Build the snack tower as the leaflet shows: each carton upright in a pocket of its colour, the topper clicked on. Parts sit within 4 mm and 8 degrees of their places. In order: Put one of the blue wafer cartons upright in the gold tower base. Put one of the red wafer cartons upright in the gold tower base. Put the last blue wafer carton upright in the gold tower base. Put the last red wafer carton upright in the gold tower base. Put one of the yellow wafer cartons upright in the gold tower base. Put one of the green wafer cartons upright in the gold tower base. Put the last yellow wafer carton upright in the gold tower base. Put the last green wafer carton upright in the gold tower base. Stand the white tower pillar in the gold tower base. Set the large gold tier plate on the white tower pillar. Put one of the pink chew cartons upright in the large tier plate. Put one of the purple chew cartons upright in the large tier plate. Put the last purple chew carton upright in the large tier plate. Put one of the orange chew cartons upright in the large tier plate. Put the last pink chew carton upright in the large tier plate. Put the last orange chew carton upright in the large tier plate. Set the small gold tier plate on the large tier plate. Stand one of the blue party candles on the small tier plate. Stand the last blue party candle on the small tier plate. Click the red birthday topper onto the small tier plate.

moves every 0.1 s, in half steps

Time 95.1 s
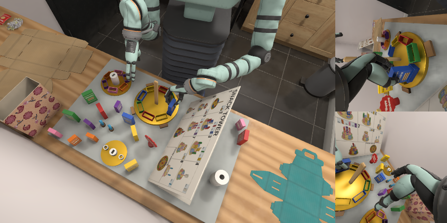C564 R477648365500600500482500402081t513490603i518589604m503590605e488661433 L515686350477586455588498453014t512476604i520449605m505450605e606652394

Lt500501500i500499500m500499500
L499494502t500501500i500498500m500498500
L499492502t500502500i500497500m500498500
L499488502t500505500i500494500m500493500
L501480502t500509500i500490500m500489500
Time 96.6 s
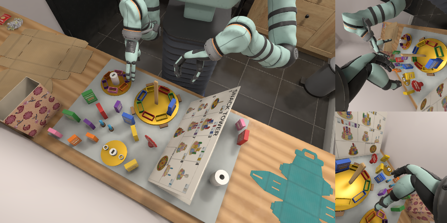C564 R477648365500600500482500402081t513490603i518589604m503590605e488661433 L525629345478586454589498455036t512485604i520437605m505437605e612629372

L580424469502494501500i500499500
L595448461502494501500
L605472455499494502500e572484517
L609488454500494500500e570498526
L611494455500494500500e567496530
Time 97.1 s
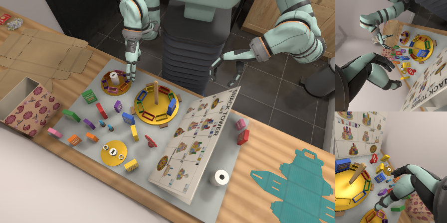C564 R477648365500600500482500402081t513490603i518589604m503590605e488661433 L550619335480586453591499459036t512485604i520436605m505437605e631620373

L609496454500492500500e562494531
L609498454500492500500e553492528
L607506456501494498500e548496529
L600530458501494498500e537510532
L590556464500494500500
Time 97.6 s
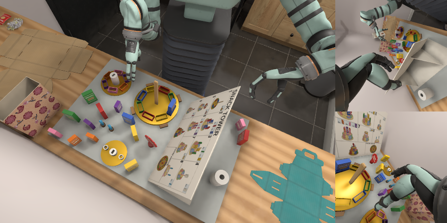C564 R477648365500600500482500402081t513490603i518589604m503590605e489661433 L579622323482586453594500465036t512485604i520436605m505437605e645620382

L572582471500494500500
L551602478
L535612484499496498500
L525616490e477562533
L516616496
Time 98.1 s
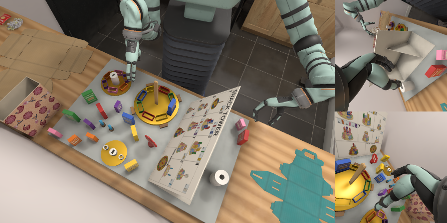C564 R477648365500600500482500402081t513490603i518589604m503590605e488661433 L594653316483586452595500468036t512485604i520436605m505437605e644633392

L509614498
L504602501
L501588502
L501566502
L499546502
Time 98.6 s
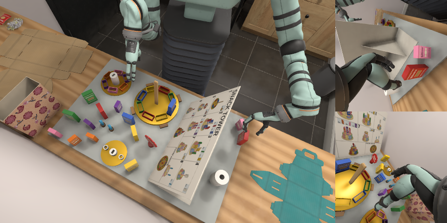C564 R477648365500600500482500402081t513490603i518589604m503590605e488661433 L596677316484586452595500468036t512485604i520436605m505437605e638644397

L499524502
L497508503
L497500503
hold
L499496502
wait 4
L497496503
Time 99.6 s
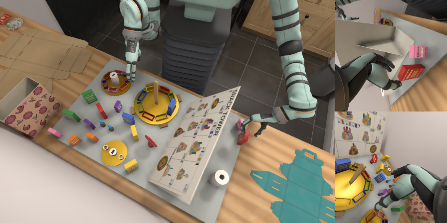C564 R477648365500600500482500402081t513490603i518589604m503590605e488661433 L595680316484586452595500468036t512485604i520436605m505437605e636645398

hold
L498496501
hold
hold
Le509492498
Le533472494
